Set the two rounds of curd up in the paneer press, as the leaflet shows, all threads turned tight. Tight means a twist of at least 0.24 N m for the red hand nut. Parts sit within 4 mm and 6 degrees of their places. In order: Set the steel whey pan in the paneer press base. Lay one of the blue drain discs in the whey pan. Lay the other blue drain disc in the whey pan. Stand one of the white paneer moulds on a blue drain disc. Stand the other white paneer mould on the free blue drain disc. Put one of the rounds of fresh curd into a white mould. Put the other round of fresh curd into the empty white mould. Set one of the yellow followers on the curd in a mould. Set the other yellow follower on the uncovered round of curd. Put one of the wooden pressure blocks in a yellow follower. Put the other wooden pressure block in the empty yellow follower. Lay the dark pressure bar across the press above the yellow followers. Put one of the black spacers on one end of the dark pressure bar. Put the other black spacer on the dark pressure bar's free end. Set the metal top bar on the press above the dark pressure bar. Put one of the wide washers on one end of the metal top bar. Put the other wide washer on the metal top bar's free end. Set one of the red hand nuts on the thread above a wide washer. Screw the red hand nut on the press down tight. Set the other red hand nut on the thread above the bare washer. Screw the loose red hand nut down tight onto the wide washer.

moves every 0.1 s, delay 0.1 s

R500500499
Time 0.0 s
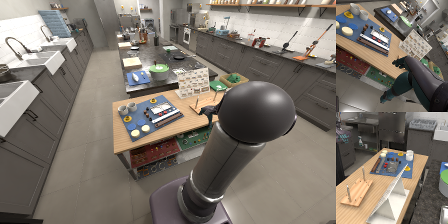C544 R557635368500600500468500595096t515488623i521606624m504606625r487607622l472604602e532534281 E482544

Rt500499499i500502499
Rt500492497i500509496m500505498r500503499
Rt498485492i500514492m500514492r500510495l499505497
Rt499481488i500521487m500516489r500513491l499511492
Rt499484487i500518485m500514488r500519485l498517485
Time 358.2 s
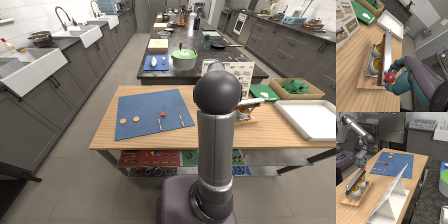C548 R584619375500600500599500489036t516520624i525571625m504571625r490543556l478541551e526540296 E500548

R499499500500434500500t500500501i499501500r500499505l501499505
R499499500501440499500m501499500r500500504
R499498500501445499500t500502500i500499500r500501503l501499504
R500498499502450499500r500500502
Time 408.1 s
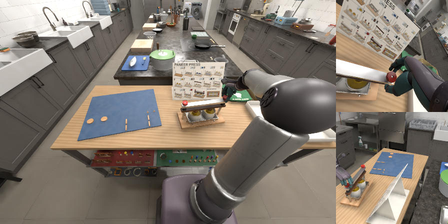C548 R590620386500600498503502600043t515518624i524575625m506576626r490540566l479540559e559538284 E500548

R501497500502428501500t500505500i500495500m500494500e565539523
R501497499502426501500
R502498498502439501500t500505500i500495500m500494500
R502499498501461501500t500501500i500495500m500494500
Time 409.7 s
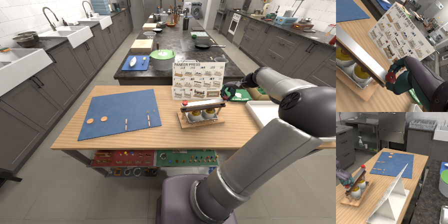C548 R590619387500600499471501596026t514525624i524565625m506567625r491540560l479541554e570542285 E500548

R500499498501559500500t506539483i497481493m499478490l500500498
R500499498501555500500
R500499498501553499500m498477489r500501499l500501499
R499499498500552499500l500501499
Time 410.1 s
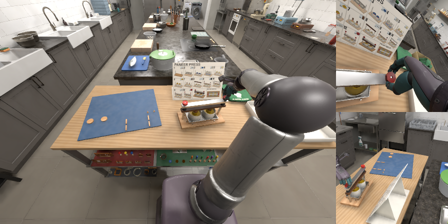C548 R590619386499600500535501594025t515526624i525565625m508567626r490541557l479541552e553536283 E500548

R500499498500552499500
R501499498500556499500r500501499
R501499498500563499500
R500499498499569499500
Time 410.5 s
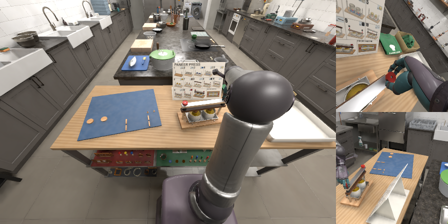C548 R590619386498600501576501565025t516526624i524566625m503566625r490542556l478542551e540537289 E500548

R500498498499573498500
R500498498498574498500
R500498498499575499500t501538483i497479492m503480490r499501500
R499499498499562499500t500521494i498489497m502489496r500501500
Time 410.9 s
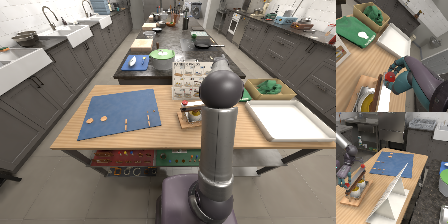C548 R591619386499600501600501494025t518526624i524566625m503565625r490542556l478542551e531545305 E500548

R499499498499540500500t500501500i499500500m499500500r500499500
R499499499499507500500t501498500i499503500m497501500r500499500
R499499498500473500500t501497500i500504500m498503500
R499499498500448500500t500492499i500509500m499509499r500499502l500499501e499464455
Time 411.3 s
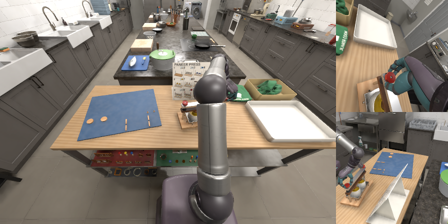C548 R591619386500600500585500447030t517522624i524568625m503567626r490542556l478542551e531555317 E500548

R500499498500434500500t498493500i500509500m501508500r500497503l500499503
R499499499500427500500t498497500i499504500m503505500r500499506l500499503
R499500500500425499500t498501500r500500504l501498506
R498499500501428499500t499502500r500500503
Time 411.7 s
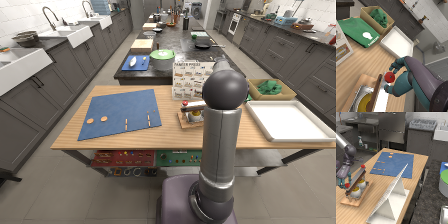C548 R591619386499600499599502513044t516516624i524576625m505575625r490540561l478540554e532543303 E500548

R499499499502434499500m501500500r500500502l500500503
R499498499502440499500r500500502l500500502
R500498499502445499500r500500502
R501497500502447499500r500500502
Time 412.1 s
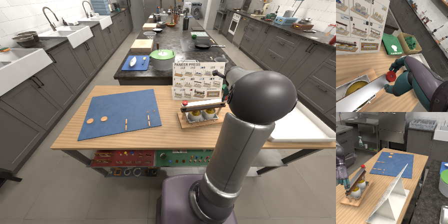C548 R590620386499600498566502575042t515518624i523575625m506575625r490540564l478539559e541536289 E500548

R501497500502448499500r500500502
R502497500502445500500
R501496500503442500500
R501497500503438501500
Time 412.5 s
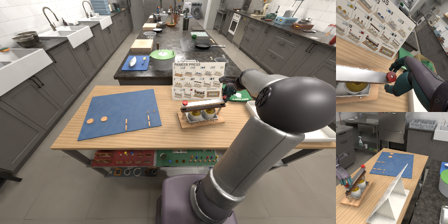C548 R590620386500600497514502599042t515518624i523575625m506575625r490540566l479539559e554536284 E500548

R501496500503433501500
R501497500502429501500t500505500i500496500m500495500
R501497500502426501500
R501498499502436501500i500495500m500495500
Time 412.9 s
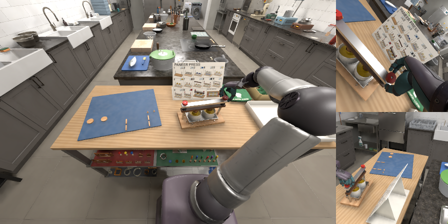C548 R590619386501600499445502584037t515520624i523573625m506572625r490540566l479539559e571543287 E500548

R501499498501457501500t500504500i500496500m500495500
R501499498501488501500t500499500i500496500m500495500
R500499498500522501500i500496500m500495500
R499499498500549501500i500495500m500500499
